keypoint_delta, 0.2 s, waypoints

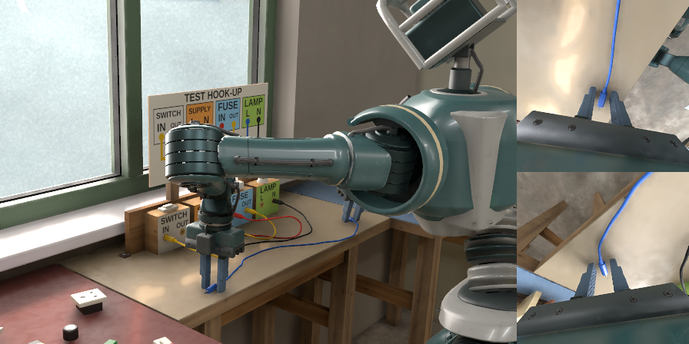R 269 539 1611, -14 95 28, -90 0 -44, 26. L -74 541 1162, -1 100 -4, 88 -1 -47, 26. Base. Camera 554, 1 25 97, 100 -3 0

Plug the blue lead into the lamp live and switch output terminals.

R500503501500500498500500498 L500501500500499500500500500 B500500500
